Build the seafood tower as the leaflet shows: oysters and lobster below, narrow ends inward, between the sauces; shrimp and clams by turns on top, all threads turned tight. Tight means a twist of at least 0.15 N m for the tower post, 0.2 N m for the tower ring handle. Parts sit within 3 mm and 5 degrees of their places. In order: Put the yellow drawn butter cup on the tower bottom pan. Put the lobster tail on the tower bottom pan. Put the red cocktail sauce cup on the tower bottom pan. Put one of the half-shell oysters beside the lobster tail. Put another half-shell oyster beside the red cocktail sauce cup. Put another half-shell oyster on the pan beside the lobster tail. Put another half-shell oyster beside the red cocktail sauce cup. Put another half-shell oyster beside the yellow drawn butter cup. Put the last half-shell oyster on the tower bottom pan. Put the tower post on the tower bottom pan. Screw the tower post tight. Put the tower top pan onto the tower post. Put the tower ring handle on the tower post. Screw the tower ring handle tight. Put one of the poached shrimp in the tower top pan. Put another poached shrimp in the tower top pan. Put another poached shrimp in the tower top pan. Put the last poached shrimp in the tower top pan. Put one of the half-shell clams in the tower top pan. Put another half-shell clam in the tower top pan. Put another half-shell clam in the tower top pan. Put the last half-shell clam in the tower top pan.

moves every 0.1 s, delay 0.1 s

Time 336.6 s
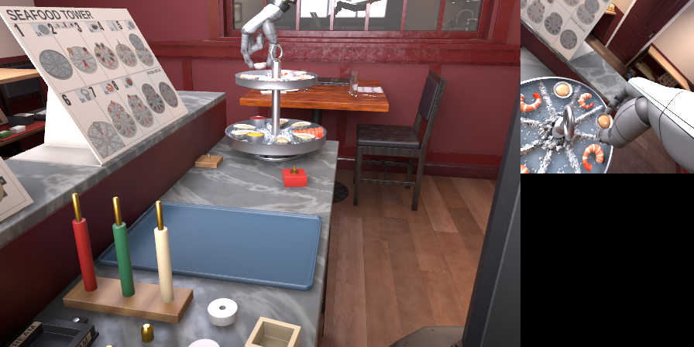C521 R499536572509600500401509505020t520529649i520583650m508554576r487551567e582481512

R500502500
R500506500
R500510500
R501511500
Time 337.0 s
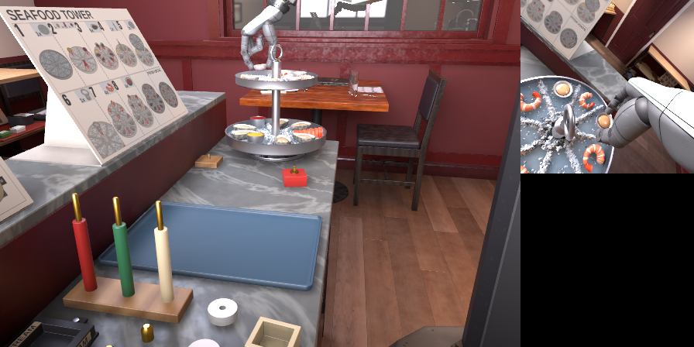C521 R499537572509600500401509505020t520529649i520583650m508554576r487551567e582481512

R501508500
R501506500t500506499i500495499
Rt500502500i500498500
R501500500t500499500i500501500
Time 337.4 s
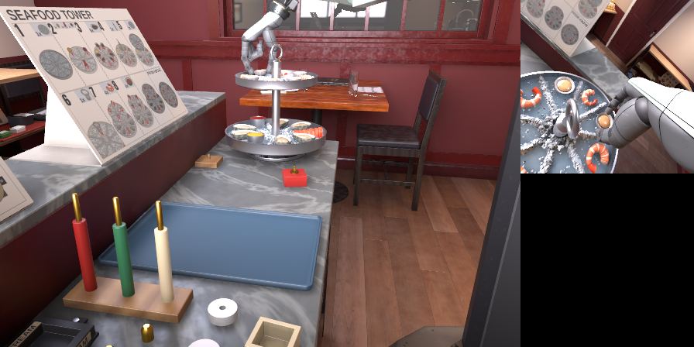C521 R499541572509600500401509505021t520529649i520583650m508554576r487551567e582481512

hold
R501500500t500501500i500499500
Rt500501500i500499500
R499499500t500499500i500501500
R498498500t500495500i500505500
